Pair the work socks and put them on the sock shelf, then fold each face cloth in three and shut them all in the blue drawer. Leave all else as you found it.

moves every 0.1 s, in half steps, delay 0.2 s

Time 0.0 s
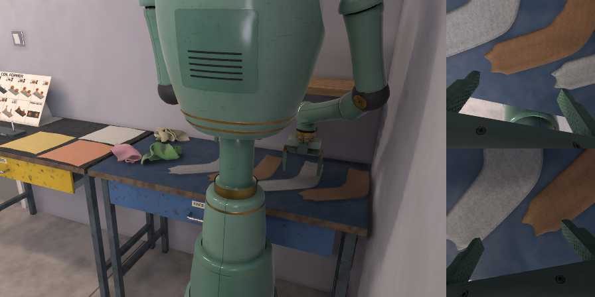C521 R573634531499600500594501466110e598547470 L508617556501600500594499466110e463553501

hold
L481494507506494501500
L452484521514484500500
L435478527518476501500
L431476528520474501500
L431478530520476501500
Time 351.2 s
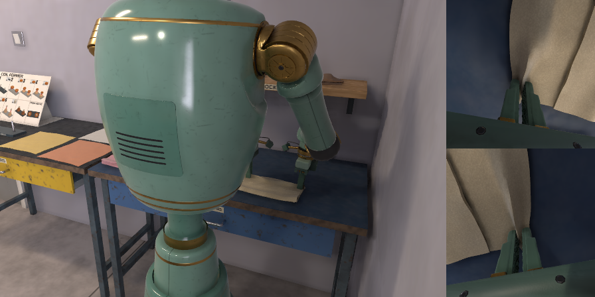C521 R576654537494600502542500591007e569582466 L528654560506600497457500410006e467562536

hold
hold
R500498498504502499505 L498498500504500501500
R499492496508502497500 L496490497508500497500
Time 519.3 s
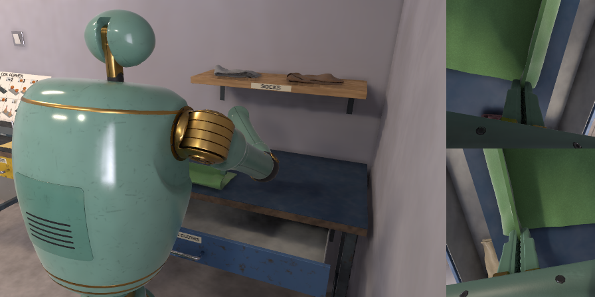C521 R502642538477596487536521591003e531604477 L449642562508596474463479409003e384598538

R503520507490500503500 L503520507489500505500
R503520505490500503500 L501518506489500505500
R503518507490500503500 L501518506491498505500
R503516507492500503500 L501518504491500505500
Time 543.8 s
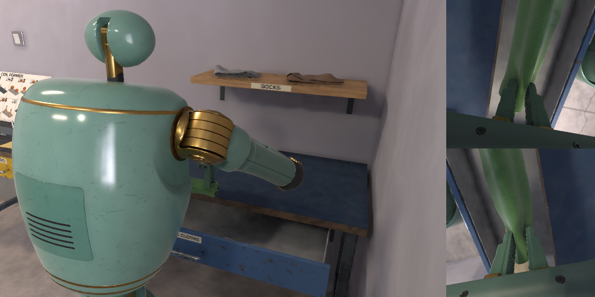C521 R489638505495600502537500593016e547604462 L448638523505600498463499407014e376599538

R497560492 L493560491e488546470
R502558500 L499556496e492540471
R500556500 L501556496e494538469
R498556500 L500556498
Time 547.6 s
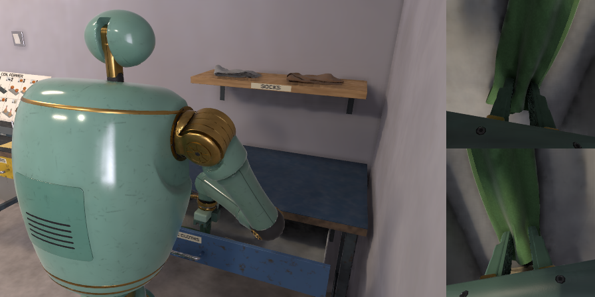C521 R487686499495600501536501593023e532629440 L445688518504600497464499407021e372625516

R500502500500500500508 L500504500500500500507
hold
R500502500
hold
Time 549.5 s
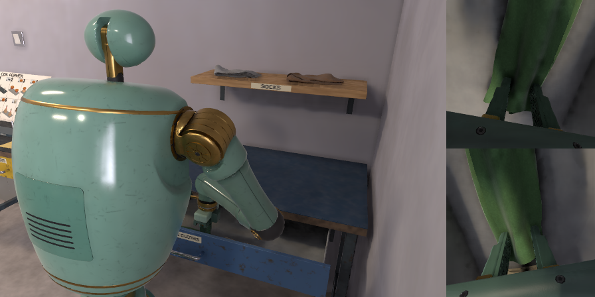C521 R487687499495600501536501593029e532629440 L445688518504600497464499407028e371625516

R500502498500500500497 L500504500
R500500498500500500509
R500502500
R500504500500500500506 L498502500500500500506
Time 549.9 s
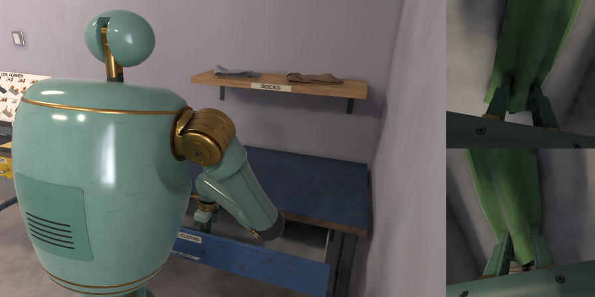C521 R487687499495600501536501593026e532629440 L446688518504600497464499407028e372625516

hold
hold
hold
R500502500500500498506 L500504498500502500506
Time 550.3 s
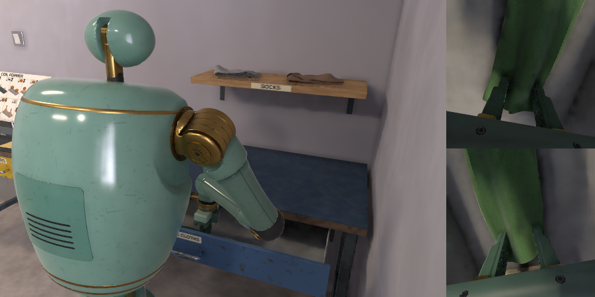C521 R487687499495600501536501593034e531629440 L445688518504600497464499407034e371625516

hold
R500502500500500500500 L498502498500500500500
hold
R500502498500500500506 L500502500500500500506
L500504500
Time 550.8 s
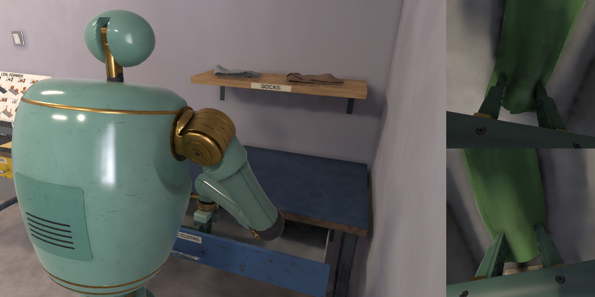C521 R487687499495600501536501593040e531629440 L446688518505600497463499407039e371625516

hold
hold
R500502500500500500506 L498502500500500500506
hold
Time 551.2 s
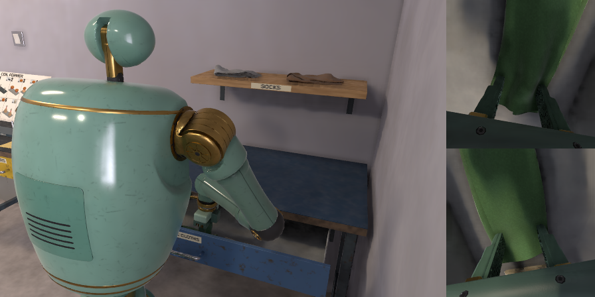C521 R487687499495600501536501593045e531629440 L446688518505600497463499407045e371625516

hold
hold
R500504500
hold
R498502498
hold
R500502500
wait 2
R500492500 L500492500
R500482500 L500482500
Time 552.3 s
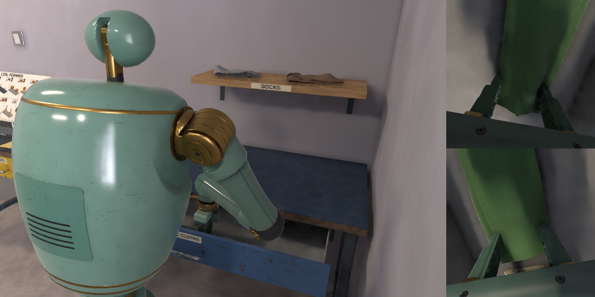C521 R487687499495600501536501593051e531629440 L445688518505600497463499407051e371625516

R500478500 L502476500
R500474500 L502470498
R498458500 L500458498
R498442500 L500446498
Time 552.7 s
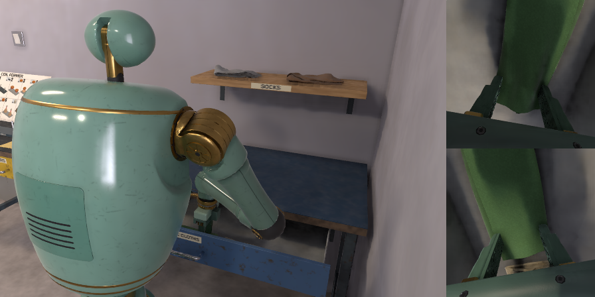C521 R487685499495600501536501593051e532629440 L446686518505600497463499407051e371624517

R500438500 L500440500
R502444500 L500444500
R502466500 L500466500
R500488498 L500488500
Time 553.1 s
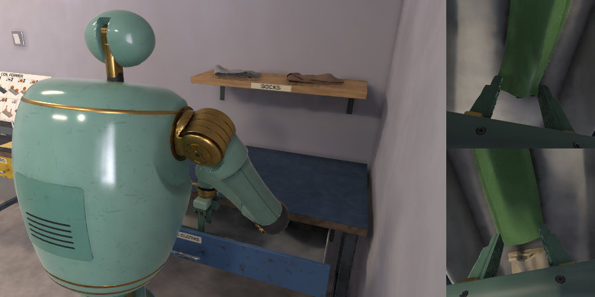C521 R487675500495600502536500593051e535626443 L446675517505600497463499407051e371620521

hold
hold
L488508500500498502493
L475516503499498506500
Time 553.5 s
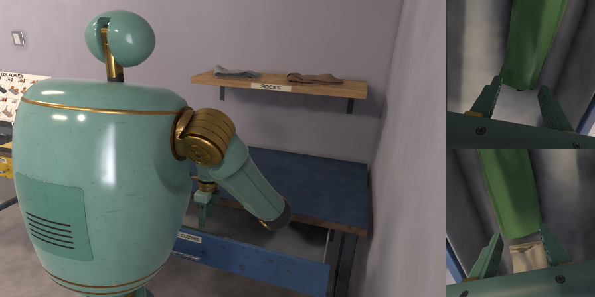C521 R487668499495600501536500593051e537624445 L446669518505600497463499407051e371618523

L469520506499498506493
L469522506499498506500
L471522504499498506493
L473520504499498504500
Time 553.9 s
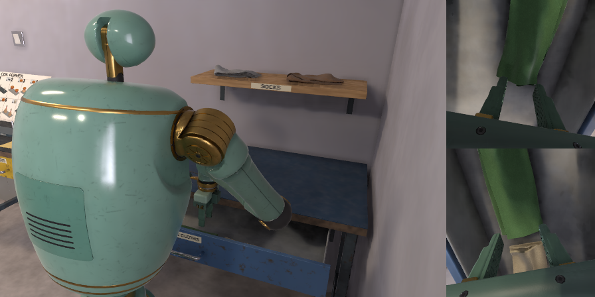C521 R487669499495600501536501593051e537624445 L441672518502600497464498407037e369618522

L482522501
L490524499500500502500
L494526497
L496524497
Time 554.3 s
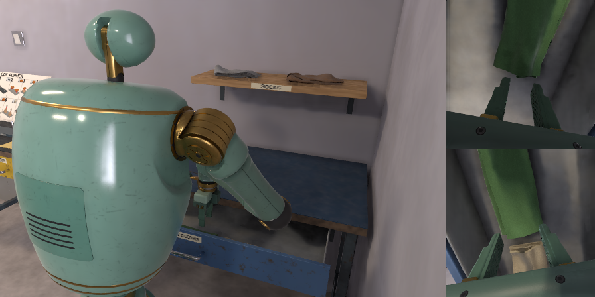C521 R487669499495600501536501593051e537624445 L436677519499600496465496406030e365619521

L496514497500500500503
hold
L500500500500500500495
hold
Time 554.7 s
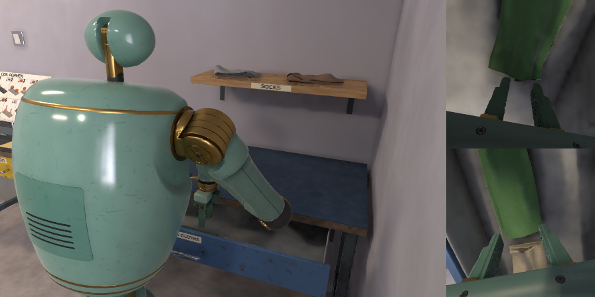C521 R487669499495600501536501593051e537624445 L435682519498600496465495406033e364621519

hold
L500498500
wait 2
L501504496
L503510494
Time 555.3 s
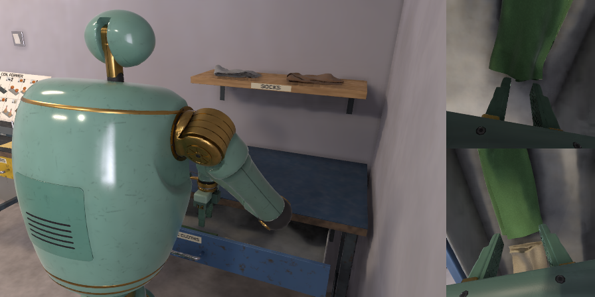C521 R487669499495600501536501593051e537624445 L435682519498600496465495406028e364620519

L503514496
L501514496
L499512496
L498510498
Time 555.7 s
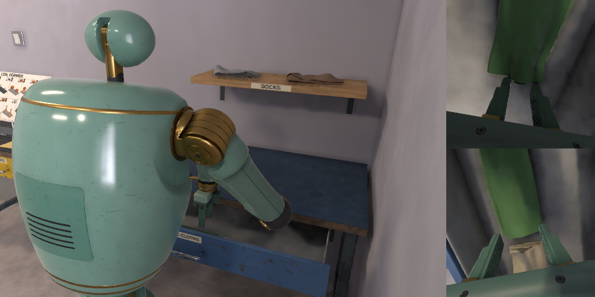C521 R487669499495600501536501593051e537624445 L435684518498600496465495406028e365621518

hold
hold
L500500500
hold
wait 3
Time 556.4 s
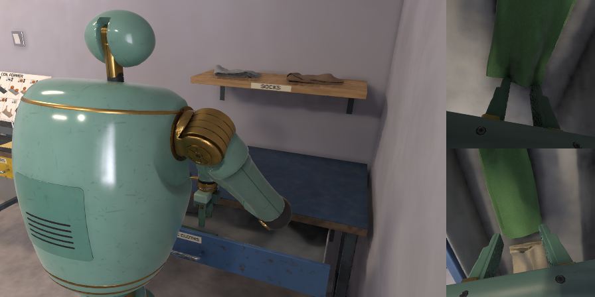C521 R487669499495600501536501593051e537624445 L435686518498600496465495406028e365622517

hold
L500502500
L500504500
hold
L500502498
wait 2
L498502500
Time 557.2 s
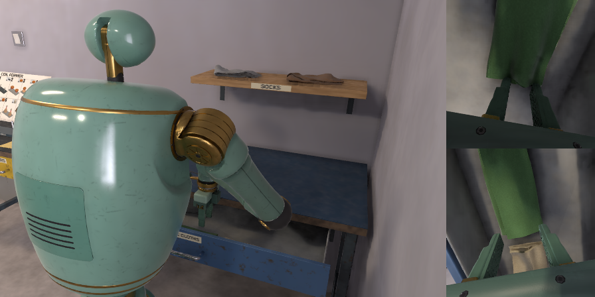C521 R487669499495600501536501593051e537624445 L435687518498600496465495406028e365622517

hold
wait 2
L500502500500500500504
L500502502
L501502504500500500504
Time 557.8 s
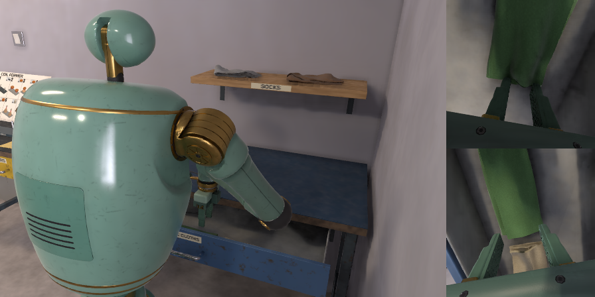C521 R487669499495600501536501593051e537624445 L435687518498600496465495406028e365622517

hold
L501500504500500500504
L501502504
L501502504500500500503
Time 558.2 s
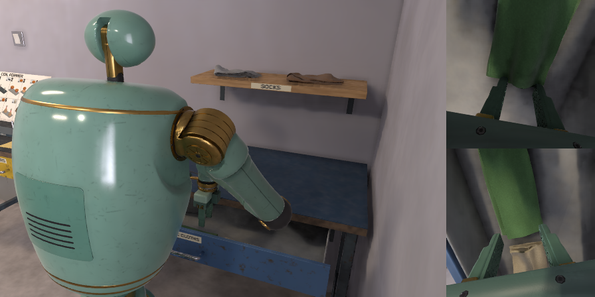C521 R487669499495600501536501593051e537624445 L435688518498600496465495406036e365622517

L501500504
L501500504500500500504
L499502504
L499502504500500500504
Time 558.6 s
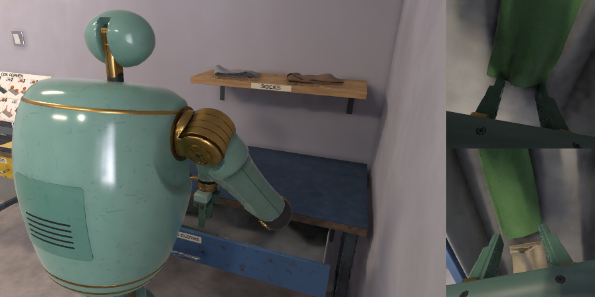C521 R487669499495600501536501593051e537624445 L436688520498600496465495406043e366622517

L499502504
hold
hold
L500502500
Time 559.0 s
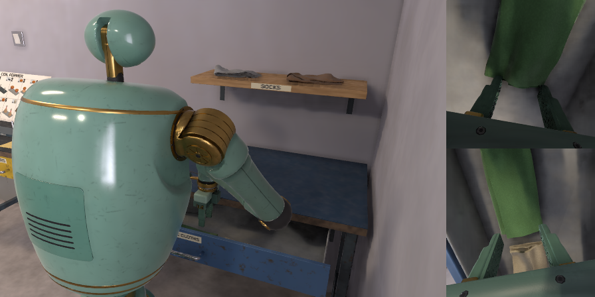C521 R487669499495600501536501593051e537624445 L436688520498600495465495406051e366622517

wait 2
L498490500
L496476499
L494460499
L492450499
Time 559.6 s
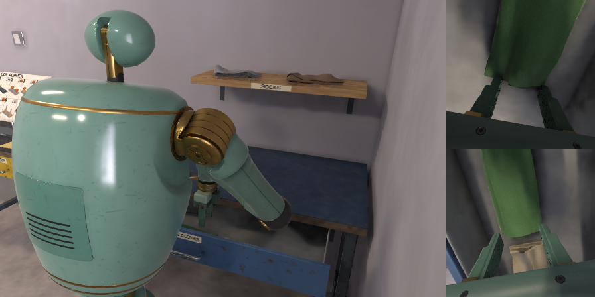C521 R487669499495600501536501593051e537624445 L436687521498600496465495406051e366622518

L494466499
L498490500500500500500
hold
hold
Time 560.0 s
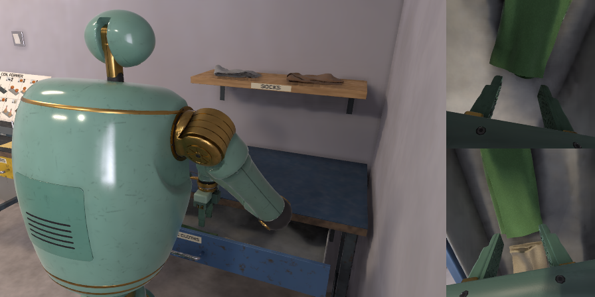C521 R487669499495600501536501593051e537624445 L435679521498600496465496406051e364619520

L496506499500500500493
L494512501498500500500
L492514501498500500493
L492514501
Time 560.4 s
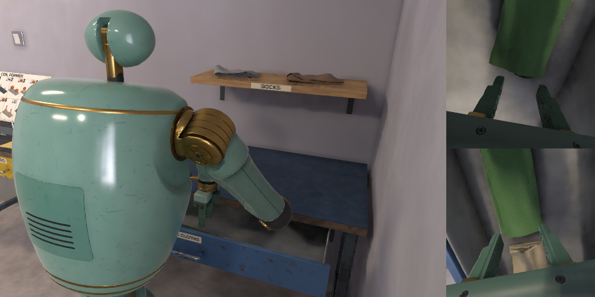C521 R487669499495600501536501593051e537624445 L434680521498600496465495406044e363619520

L496514499500500502493
L498514498
L500514498500500500495
L502512500
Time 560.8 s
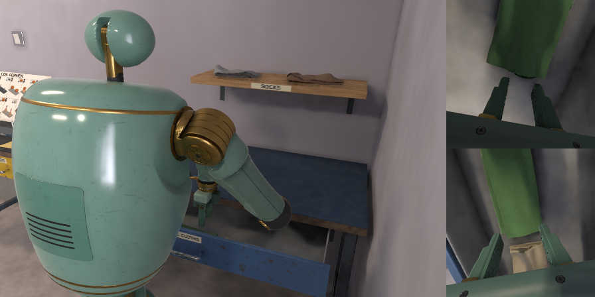C521 R487669499495600501536501593051e537624445 L433683521498600495465494406032e363620519

L500506500
hold
hold
hold
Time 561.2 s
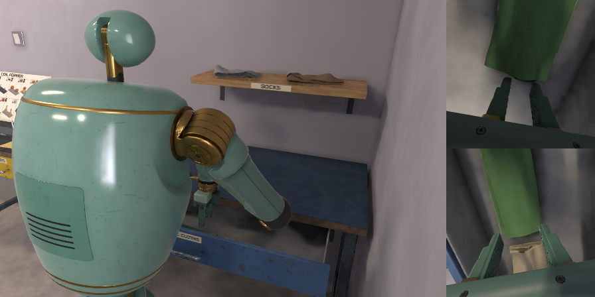C521 R487669499495600501536501593051e537624445 L433686521498600495465494406027e363621518

L505500497
L507502495
L505502495
L503500496
hold
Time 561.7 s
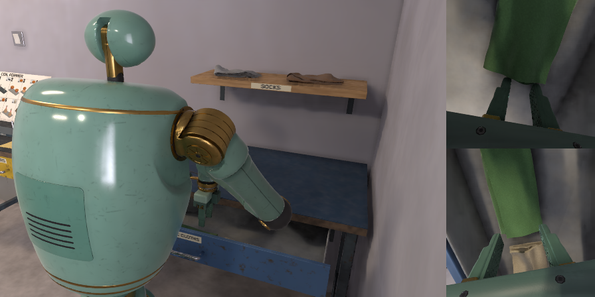C521 R487669499495600501536501593051e537624445 L434686520498600495465494406027e364621518

hold
L500500500
hold
L500502500
hold
L500502498
L500502498
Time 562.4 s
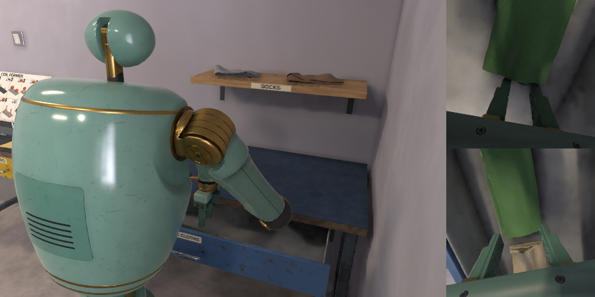C521 R487669499495600501536501593051e537624445 L434686520498600495465494406027e364621518

L500502500
L500502500
L500504500
hold
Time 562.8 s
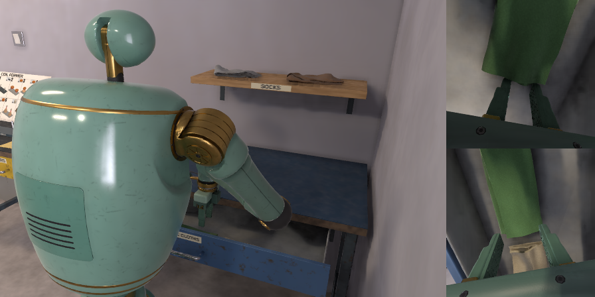C521 R487669499495600501536501593051e537624445 L434687520498600495465494406027e364621518

L500502498
L500502498
L500502500500500500504
hold
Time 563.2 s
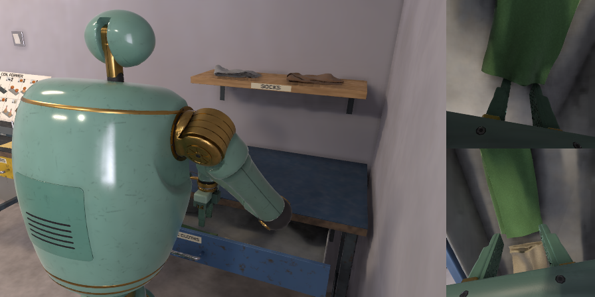C521 R487669499495600501536501593051e537624445 L434688520498600495465494406027e364622517

L502502502500500500507
L502502502
L501502504500500500504
L501502504
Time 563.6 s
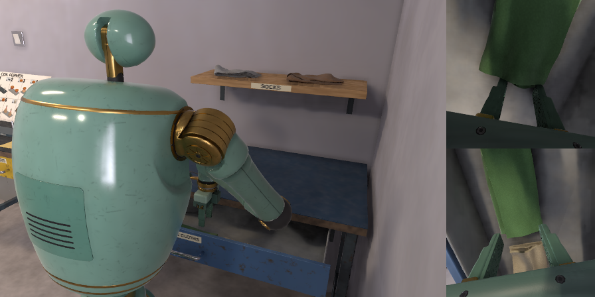C521 R487669499495600501536501593051e537624445 L434688520498600495465494406036e365622517

L501502504500500500504
L502502502
L502502502500500500504
L501502504
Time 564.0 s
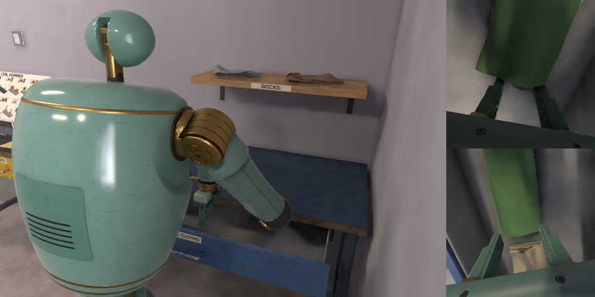C521 R487669499495600501536501593051e537624445 L435689521498600494465494406044e365622518

L501502504500500500504
L502502502
L502502502
hold
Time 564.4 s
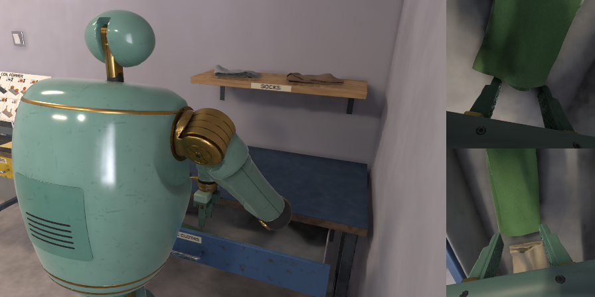C521 R487669499495600501536501593051e537624445 L435689522498600495465494406051e366622518

hold
hold
L498502500500500500497
L498502498
L497502493498500500497
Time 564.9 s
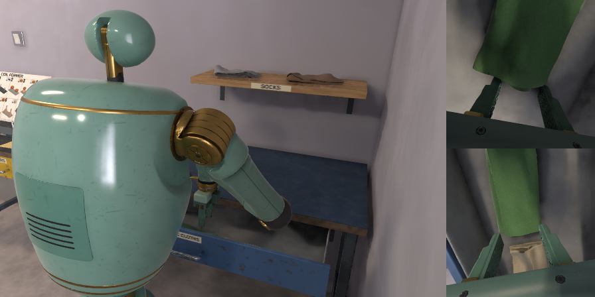C521 R487669499495600501536501593051e537624445 L436689522498600495465494406051e366622518

L495502493
L497502493500500502497
L497502493
L497502493500500500497
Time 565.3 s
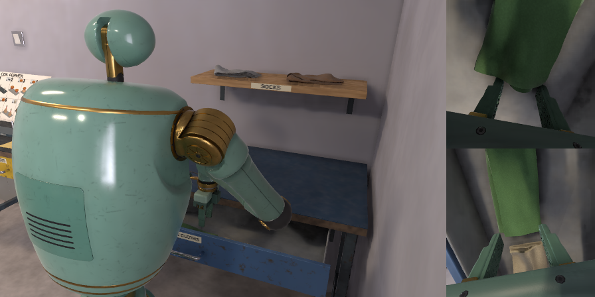C521 R487669499495600501536501593051e537624445 L435689522498600495465494406045e365622518

L495502493
L497502493
L497502493
L497502493
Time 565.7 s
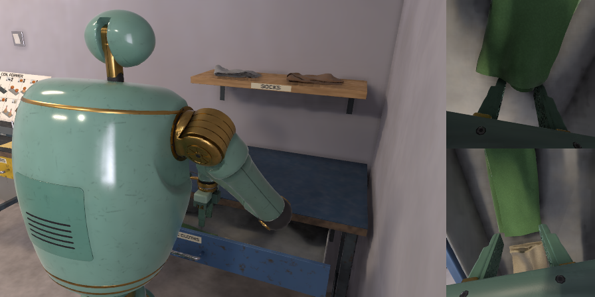C521 R487669499495600501536501593051e537624445 L435689521498600495465495406040e365622517

L497502493
L497502493498500502504
hold
L498502498500500500497
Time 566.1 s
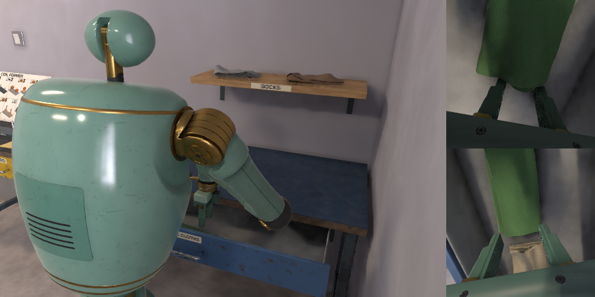C521 R487669499495600501536501593051e537624445 L435689520498600495465495406040e364622517

hold
hold
hold
hold
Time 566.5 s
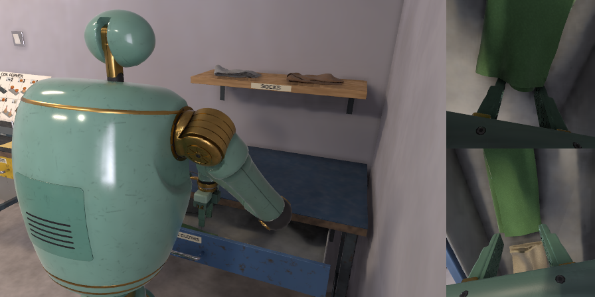C521 R487669499495600501536501593051e537624445 L434689519498600495465494406041e364622517

L498496500500502500500
L498492500500502500504
L498492500502502500500
L496488501502502500500
L496484501502504500495
L498484502504504499500
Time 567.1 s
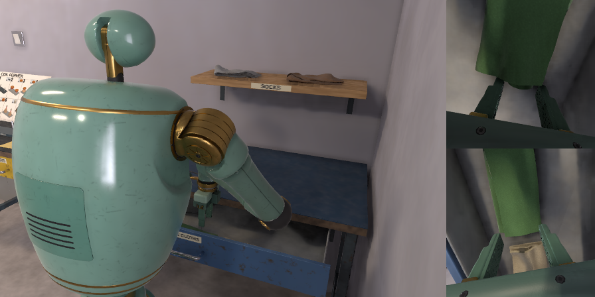C521 R487669499495600501536501593051e537624445 L434688519498600495464495407045e364622517

L500490502504504499493
L501496504502506498500
L503498505502506498493
L501498504
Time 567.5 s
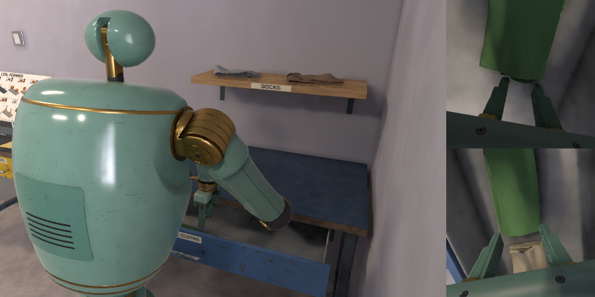C521 R487669499495600501536501593051e537624445 L434685520499600498461498408033e363621518

L502500502502502500500
hold
hold
hold
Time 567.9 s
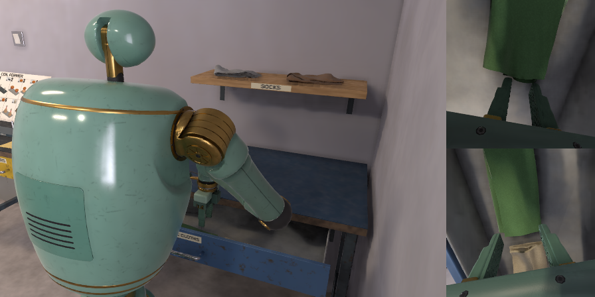C521 R487669499495600501536501593051e537624445 L434684521499600500459499409026e363620518

L502500498
L507504497
L507510497
L502512498
L500508500
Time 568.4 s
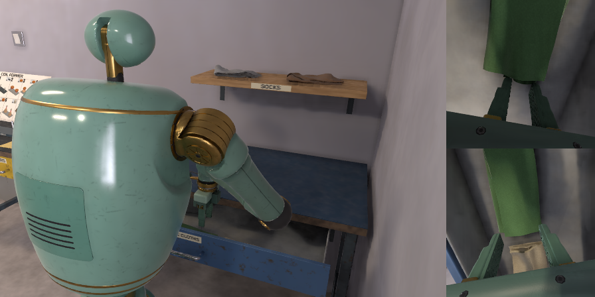C521 R487669499495600501536501593051e537624445 L435685521499600500458499409026e364621518

hold
hold
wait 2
L500502500
L500504500
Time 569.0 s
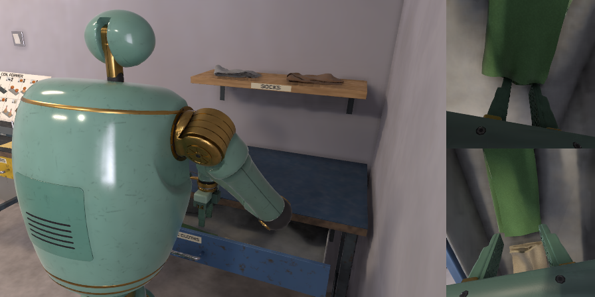C521 R487669499495600501536501593051e537624445 L435687521499600500458499409026e364621518

L500504498
hold
L500502500
L500504500
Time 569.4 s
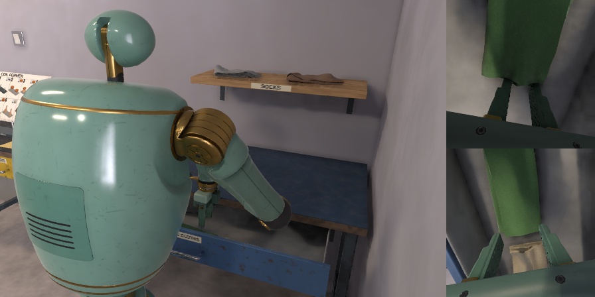C521 R487669499495600501536501593051e537624445 L435688521499600500458499409026e364622517

hold
L498502498
L498502500500500500504
L500502502
